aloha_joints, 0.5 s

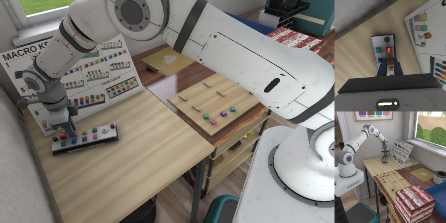R joints -11 58 70 0 51 -34, 724 132 48, 1 0 -100, 71 -70 1, 17. Torso joints 483. Base. Camera 202 366 577, 37 -61 -70, -87 -49 -4
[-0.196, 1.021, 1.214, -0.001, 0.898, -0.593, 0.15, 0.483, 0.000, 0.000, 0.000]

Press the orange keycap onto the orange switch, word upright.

[-0.195, 1.017, 1.213, 0.000, 0.904, -0.593, 0.29, 0.483, 0.000, 0.000, 0.000]
